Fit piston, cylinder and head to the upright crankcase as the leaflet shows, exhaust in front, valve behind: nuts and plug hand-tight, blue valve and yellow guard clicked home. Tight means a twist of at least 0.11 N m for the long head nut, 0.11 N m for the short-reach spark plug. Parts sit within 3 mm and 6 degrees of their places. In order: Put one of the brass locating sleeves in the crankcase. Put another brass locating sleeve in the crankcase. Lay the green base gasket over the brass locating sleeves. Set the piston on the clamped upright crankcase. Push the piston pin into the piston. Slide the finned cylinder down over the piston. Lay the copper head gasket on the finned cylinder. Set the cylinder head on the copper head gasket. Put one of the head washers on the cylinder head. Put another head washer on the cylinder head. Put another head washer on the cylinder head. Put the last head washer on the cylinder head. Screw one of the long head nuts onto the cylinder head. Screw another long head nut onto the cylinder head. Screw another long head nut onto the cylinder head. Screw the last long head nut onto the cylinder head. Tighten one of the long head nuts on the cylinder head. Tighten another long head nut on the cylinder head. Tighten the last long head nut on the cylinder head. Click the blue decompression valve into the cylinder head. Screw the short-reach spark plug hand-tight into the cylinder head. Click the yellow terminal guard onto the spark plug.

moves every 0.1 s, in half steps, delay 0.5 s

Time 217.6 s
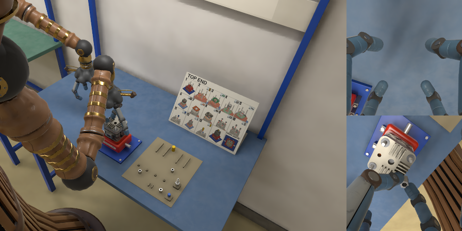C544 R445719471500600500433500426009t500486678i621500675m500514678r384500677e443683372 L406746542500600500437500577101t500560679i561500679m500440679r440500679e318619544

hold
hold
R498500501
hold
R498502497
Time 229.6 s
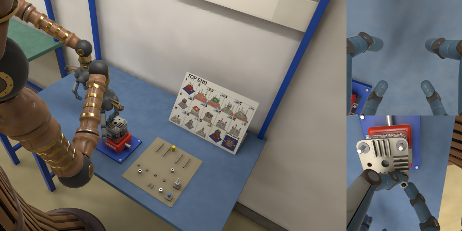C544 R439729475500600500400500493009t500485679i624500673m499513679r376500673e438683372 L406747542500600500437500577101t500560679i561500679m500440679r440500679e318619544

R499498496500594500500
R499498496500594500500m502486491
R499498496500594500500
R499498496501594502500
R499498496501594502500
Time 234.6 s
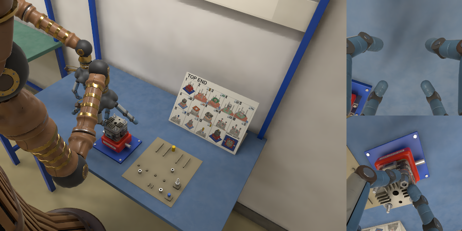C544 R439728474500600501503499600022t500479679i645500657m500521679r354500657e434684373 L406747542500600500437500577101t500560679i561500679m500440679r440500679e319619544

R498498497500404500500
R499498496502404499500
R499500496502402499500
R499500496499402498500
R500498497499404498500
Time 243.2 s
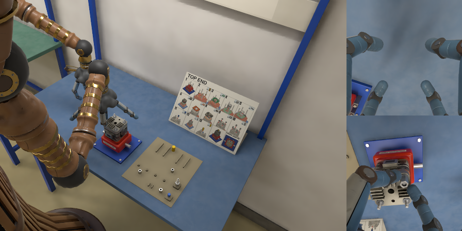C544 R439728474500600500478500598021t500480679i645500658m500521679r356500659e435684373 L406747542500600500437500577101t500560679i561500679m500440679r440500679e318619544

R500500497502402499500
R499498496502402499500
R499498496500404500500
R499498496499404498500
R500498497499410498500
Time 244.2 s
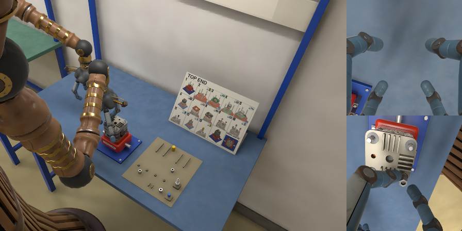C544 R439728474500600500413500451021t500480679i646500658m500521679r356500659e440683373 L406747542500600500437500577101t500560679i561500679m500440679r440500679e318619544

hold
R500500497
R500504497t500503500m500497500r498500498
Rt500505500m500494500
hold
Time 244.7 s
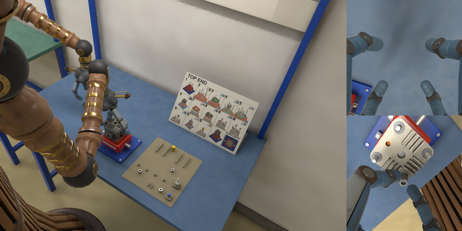C544 R439728474500600500440500420021t500480679i646500658m500521679r356500659e442683373 L406747542500600500437500577101t500560679i561500679m500440679r440500679e318619544

Rt500504500m500494499
Rt500499500m500494499
Rt500503498m500494497
Rt500508495i495500504m500487492r501500500
Rt500515492i492500506m500481487r505500504
R500500497501504502500t500516491i492500506m500480487r508500506
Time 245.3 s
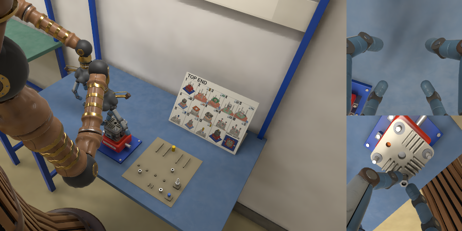C544 R440728475500600500440500420015t500483679i646500658m500517680r357500660e442683373 L406747542500600500437500577101t500560679i561500679m500440679r440500679e319619544

R499498496501528502500i492500506r506500505
R499498496500554500500t500514492i492500506r504500503
R498498497500576500500i492500505r502500501
R499498496500592500500i492500505
R499498496500598500500i492500505r502500501
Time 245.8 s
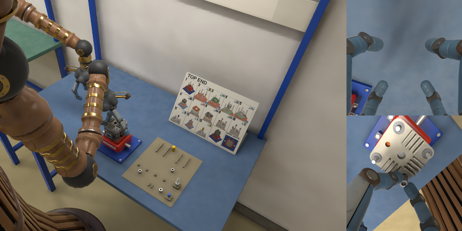C544 R439729474500600500440500420009t500484678i642500661m500513678r361500664e442683373 L406747542500600500437500577101t500560679i561500679m500440679r440500679e318619544

R499498496500596500500i492500505r505500503
R499498496500594500500i492500504r506500503
R499498496500594500500i492500504m502480488r505500503
R499498496500596500500i493500503r504500502
R499498496501596502500r505500502
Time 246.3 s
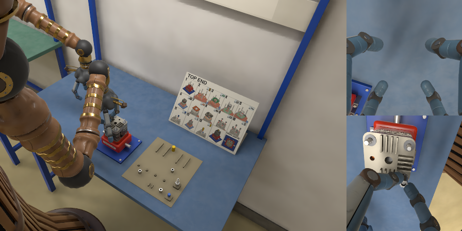C544 R439729474500600500407500464008t500485678i630500669m499513678r370500670e439683372 L406747542500600500437500577101t500560679i561500679m500440679r440500679e318619544

R499498496501594502500
R499498496500594500500
R499498496500594500500m503479487r504500502
R499498496500594500500
R499498496500596500500
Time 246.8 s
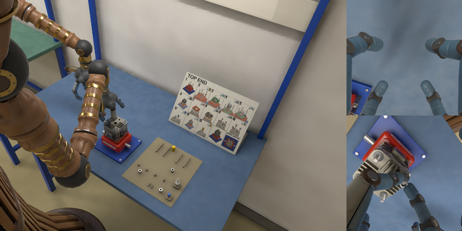C544 R439729474500600500420500561008t500486678i617500676m498514678r377500674e436684373 L406747542500600500437500577101t500560679i561500679m500440679r440500679e318619544

R499498496500596500500
R499498496501594502500
R498498494501594502500
R498498494500594500500
R496498495500594500500
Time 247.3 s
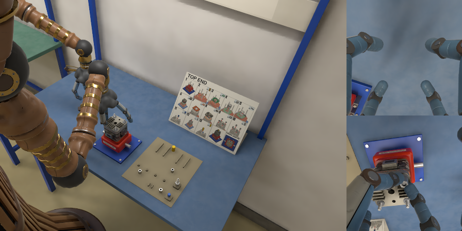C544 R439729475500600500499500600008t500486678i616500676m499514679r384500677e434684373 L406747542500600500437500577101t500560679i561500679m500440679r440500679e318619544

R498498497501590502500
R498498497501584502500m498478486
R498498497501574502500
R498498497500562500500
R498498497500538500500
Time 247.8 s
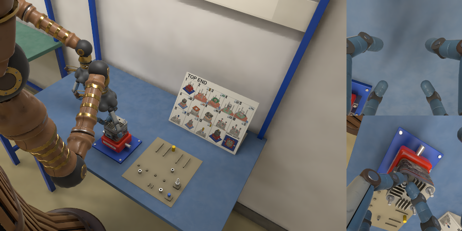C544 R440729474501600500579499562008t500486678i616500676m502514679r384500677e433684373 L406747542500600500437500577101t500560679i561500679m500440679r440500679e318619544

R498498497500514500500m495478486
hold
hold
Rt500508495m496485492
Rt500502499m499496498
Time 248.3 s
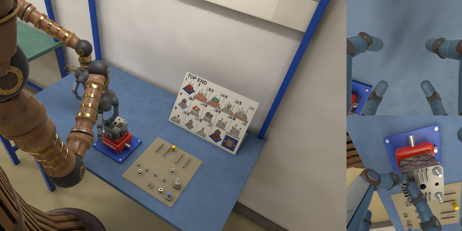C544 R440729474501600500600499496008t500486678i616500676m503514679r384500677e432684373 L406747542500600500437500577101t500560679i561500679m500440679r440500679e318619544

Rt500499500m500501500
Rt500499500m500501500
R499498498501500502500t500498499m500501499
Rt500497500m500502499
Rt500496500i502500499m499503499r498500499
Rt500498500m499504499
Rt500499500i505500498m499503500r495500497
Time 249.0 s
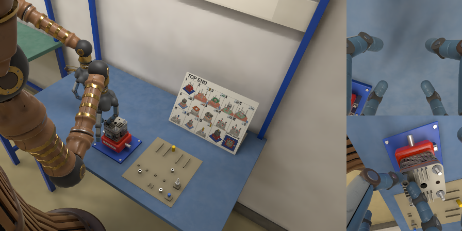C544 R439729474501600500600499493012t500485678i616500676m504516680r384500677e432684373 L406747542500600500437500577101t500560679i561500679m500440679r440500679e318619544

Ri514500493m499501500r484500491
Rt500499501i516500491m498500501r481500489
Ri516500490r481500488
Ri513500491r488500491
Ri510500493m499501500r492500494
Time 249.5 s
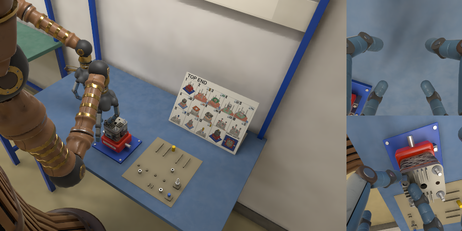C544 R439729474500600500600500493019t500481678i617500676m503519678r383500677e432684373 L406747542500600500437500577101t500560679i561500679m500440679r440500679e318619544

Ri507500494m499501500r495500496
R499492496i505500496r497500497
R499466496t500499500r499500499
R502448496500498500500t500497500m500503500r496500497
R506464495500496500500i501500499r495500496
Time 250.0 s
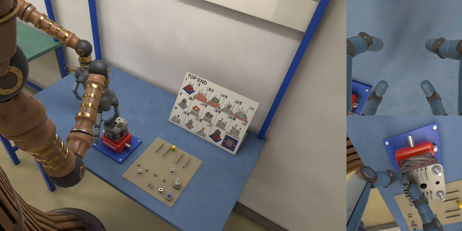C544 R439729474500600500600500493020t500480679i638500664m501520679r360500663e432684373 L406747542500600500437500577101t500560679i561500679m500440679r440500679e319619544

R510486493500494500500
R511494492500492500500
R511494492499492498500
R511494492499492498500
R510494493500492500500
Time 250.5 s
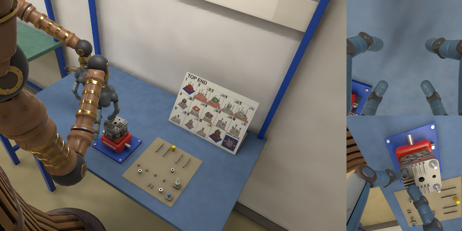C544 R440721474500600501600500494024t500478679i645500658m500522679r356500660e433684374 L406747542500600500437500577101t500560679i561500679m500440679r440500679e319619544

R510492493500494500500e514498502
R509490496500494500500e525498504
R512492496500492500500e534496503
R511494492500492500500e539496499
R510496490500492500500e539494496
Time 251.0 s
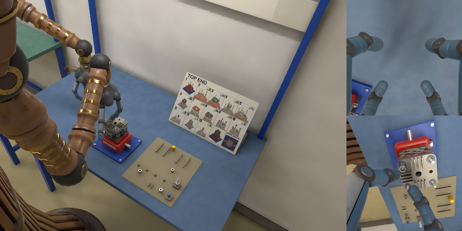C544 R443720473500600500600500502026t500477679i646500658m500523679r354500658e433684374 L406747542500600500437500577101t500560679i561500679m500440679r440500679e319619544

R510494493501492502500e539494499
R510494493500492500500e538492502
R512496489498492501500e536494499
R539506479498474501500e527496486
R570518467500450500500e516502474
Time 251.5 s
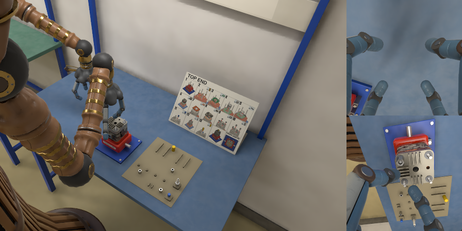C544 R446718472501600501600499509027t500477679i646500658m500523679r354500658e439683373 L406747542500600500437500577101t500560679i561500679m500440679r440500679e318619544

R587524459500438500500
R593524457500434500500
R595524458499432498500
R595526458499432498500
R597528457499430498500e540492471
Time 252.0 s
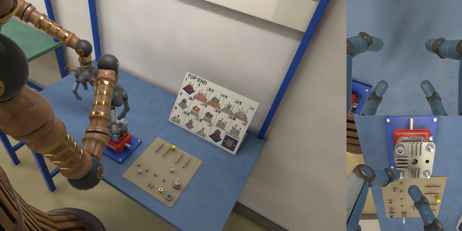C544 R453719469500600500596499527027t500477679i646500658m500523679r354500658e447682371 L406747542500600500437500577101t500560679i561500679m500440679r440500679e318619544

R599526455499430498500e558486468
R599526455499430498500e573480461
R597526457500430500500e581474458
R599526455500430500500e582470460
R597528457500430500500e581466461
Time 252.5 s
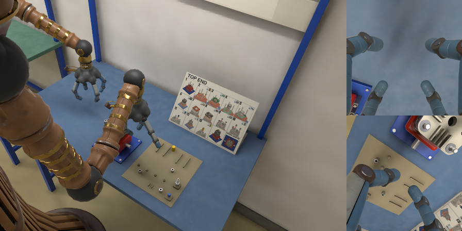C544 R478726458500600501561500579027t500477679i646500658m500523679r354500658e448683362 L406747542500600500437500577101t500560679i561500679m500440679r440500679e318619544

R589536460500436500500e571466465
R577546464502444499500e559468472
R557556473502458499500
R536558481502474499500
R517560490502488499500e493504510
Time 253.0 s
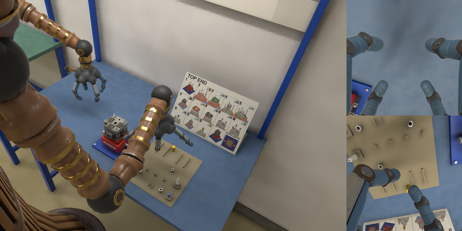C544 R506734447500600500497500600027t500477679i646500658m500523679r354500658e466678351 L406747542500600500437500577101t500560679i561500679m500440679r440500679e318619544

R506562495502496499500e485510516
R499560498
R499554498
R498536497
R499514496
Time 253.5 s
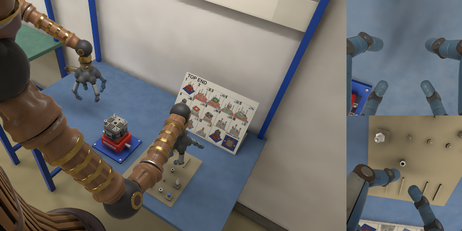C544 R523749440500600500457500590027t500477679i646500658m500523679r354500658e480671344 L406747542500600500437500577101t500560679i561500679m500440679r440500679e318619544

hold
hold
hold
R497514500500498500500
R496528501
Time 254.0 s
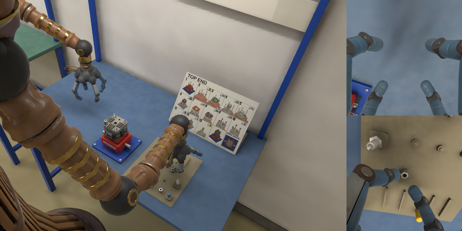C544 R523762440500600500456500590027t500477679i646500658m500523679r354500658e477673347 L406747542500600500437500577101t500560679i561500679m500440679r440500679e318619544

R496532498
R499526496
R499514496
hold
hold
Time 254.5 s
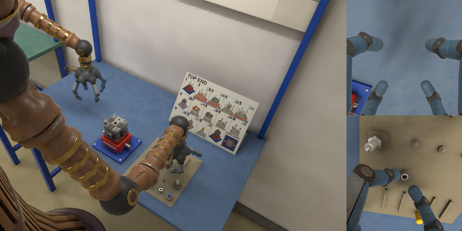C544 R523765440500600500455500589027t500477679i646500658m500523679r354500658e476673348 L406747542500600500437500577101t500560679i561500679m500440679r440500679e318619544

hold
Rt500503500m500498500
Rt500505500m500496500
Rt500505500m500496500
Rt500505500m500495500
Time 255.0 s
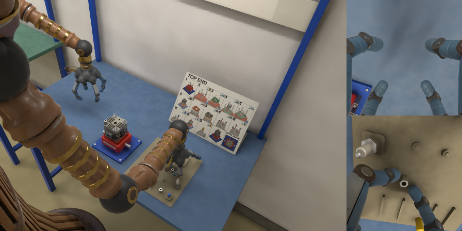C544 R523770440500600500455500589027t500477679i646500658m500523679r354500658e476673349 L406747542500600500437500577101t500560679i561500679m500440679r440500679e318619544

Rt500505500m500495500
Rt500505500m500495500
Rt500505500m500495500
Rt500502499m500497499
Rt500505496i497500503m500492495r502500502
Rt500509494i492500506m500486491r507500506
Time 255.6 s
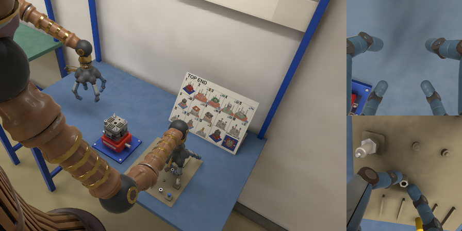C544 R522769440500600501455500589018t500482679i646500658m500520679r354500658e476673349 L406747542500600500437500577101t500560679i561500679m500440679r440500679e318619544

Rt500510494m500485491
Ri492500506r508500507
Ri492500506r508500506
Ri492500505r508500506
Ri492500505r507500505
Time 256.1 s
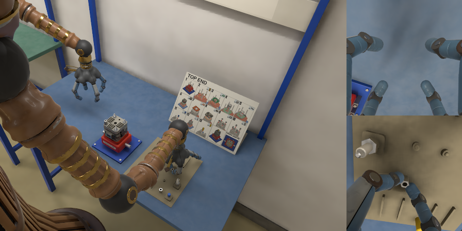C544 R522769440500600501455500589010t500486679i646500658m500516679r354500658e476673349 L406747542500600500437500577101t500560679i561500679m500440679r440500679e318619544

R499496498i492500505
R499478498i492500505
R496456501500494500500i491500505
R469446515500470500500i491500504
R442444532500446500500i493500503e527486500
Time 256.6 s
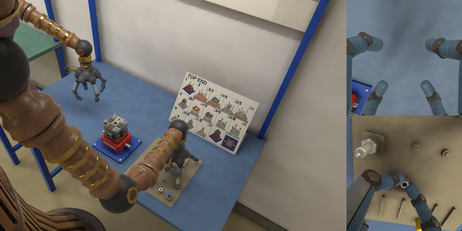C544 R522769440500600501455500589009t500486678i632500668m501515678r368500669e476673349 L406747542500600500437500577101t500560679i561500679m500440679r440500679e318619544

R427444543499432498500
R422444546500426500500
R421446548498426501500
R422446546498426501500
R421446548500426503500
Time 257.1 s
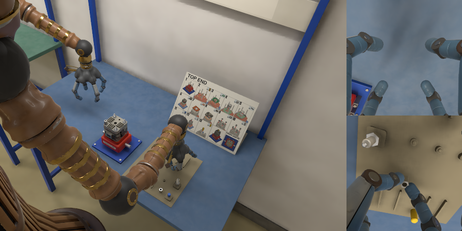C544 R520762442500600501447499585009t500486678i620500675m501515678r372500672e476673348 L406747542500600500437500577101t500560679i561500679m500440679r440500679e318619544

R421444548500426503500
R421444548501426502500
R421444548501426502500
R421446548500426500500
R421446548500426500500
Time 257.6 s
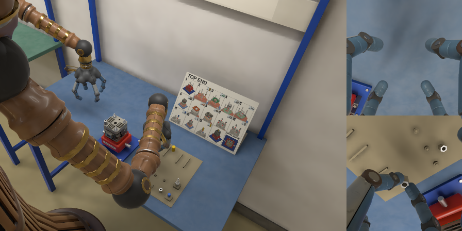C544 R501748454501600500408501539009t500486678i616500676m501515678r372500672e486667351 L406747542500600500437500577101t500560679i561500679m500440679r440500679e318619544

R422446546500426503500
R427450543500432503500
R448474530501450502500
R471500514501472502500
R488508504501490502500
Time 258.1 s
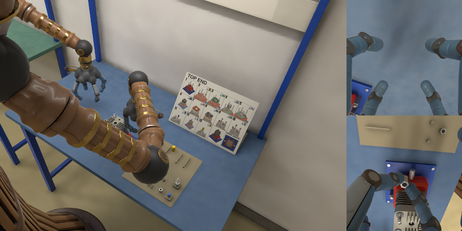C544 R477732469501600500408501462009t500486678i616500676m501515678r372500672e498657367 L406747542500600500437500577101t500560679i561500679m500440679r440500679e318619544

hold
R502498496501500502500
hold
hold
R498500497i499500501m499487493
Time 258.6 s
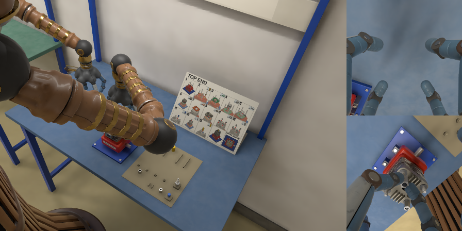C544 R461723479501600499440500420009t500486678i616500676m501515678r372500672e502648383 L406747542500600500437500577101t500560679i561500679m500440679r440500679e318619544

R499500498
R502500499
R502502499
R500504497
R499506496
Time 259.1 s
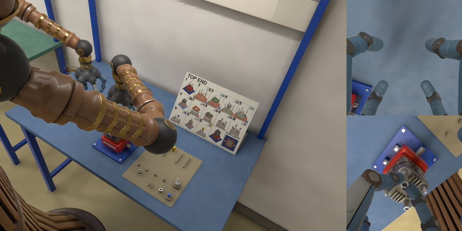C544 R461724480500600500441500419009t500486678i616500676m501515678r372500672e502648383 L406746542500600500437500577101t500560679i561500679m500440679r440500679e318619544

R499508496
R500508497
R500508497
R499508496
R499508496
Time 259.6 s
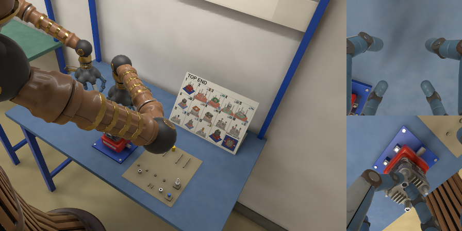C544 R461725480500600500441500419009t500486678i615500677m500515678r372500672e501648384 L406747542500600500437500577101t500560679i561500679m500440679r440500679e318619544

R500508497
R500506497
R499504496
hold
R500498497
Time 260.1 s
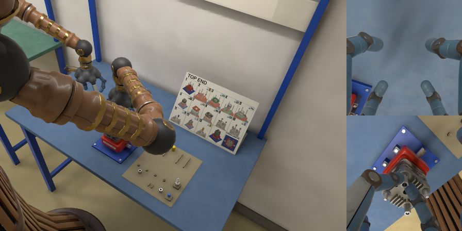C544 R461727480500600500441500419009t500486678i615500677m500515678r372500672e501649383 L406747542500600500437500577101t500560679i561500679m500440679r440500679e318619544

hold
R499500496
hold
hold
hold
R499500496500528500500
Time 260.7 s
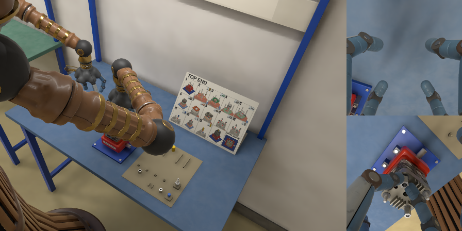C544 R461728480500600500441500419009t500487678i615500677m500515678r372500672e500650383 L406747542500600500437500577101t500560679i561500679m500440679r440500679e318619544

R498500494500558500500
R496502495500582500500
R496502495502600499500
R498502494502608499500
R496502495500608500500
R498502497500608500500t500510494m501488493
R498502497500608500500
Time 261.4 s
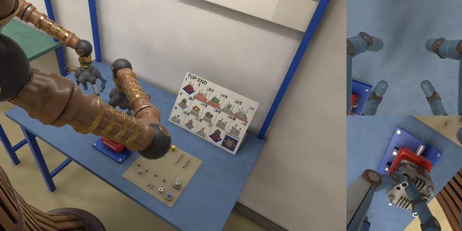C544 R461728480500600500420500440009t500486678i615500677m500515678r372500672e498653382 L406747542500600500437500577101t500560679i561500679m500440679r440500679e318619544

R496502495500610500500
R496502495500610500500
R498500497500608500500e445526503
R498500497500608500500
R498502497500608500500
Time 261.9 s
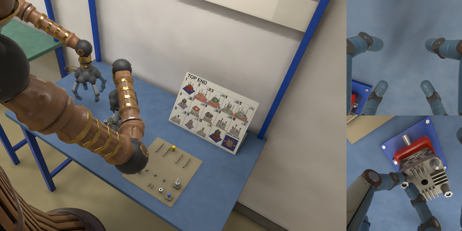C544 R461729480500600500407500537008t500486678i615500677m500514678r372500672e481667377 L406747542500600500437500577101t500560679i561500679m500440679r440500679e318619544

R498500497499608498500
R498500497499606498500e466510507
R498500497502604499500
R498500497502604499500
R498500497500604500500
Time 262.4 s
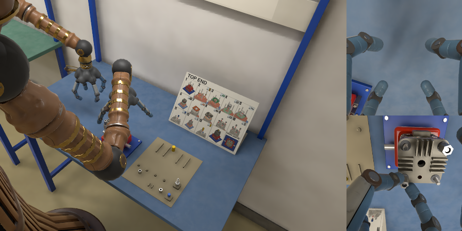C544 R461729480499600500484500599008t500487678i615500677m501515678r372500672e464676376 L406747542500600500437500577101t500560679i561500679m500440679r440500679e318619544

R499500496500602500500
R499500496502600499500e486502505
R499500498502586499500t500509495m498486492
R500500497500568500500m497487493
R499500496500544500500t500504498m499494497r499500500
